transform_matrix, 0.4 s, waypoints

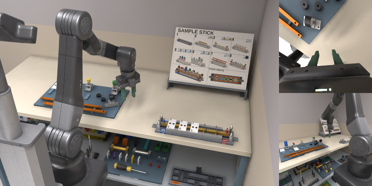R 492 -129 110, 0 -1 -100, 74 -67 1, 44. Base. Camera -699 -518 933, 81 23 -54, 26 -96 -1
matrix: 0.674 0.739 -0.003 0.492 0.739 -0.674 -0.011 -0.129 -0.010 0.005 -1.000 0.110; gripper: 0.044
base: 0.000 0.000 0.000

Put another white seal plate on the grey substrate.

matrix: 0.874 0.486 0.003 0.521 0.486 -0.874 -0.001 0.018 0.002 0.002 -1.000 0.116
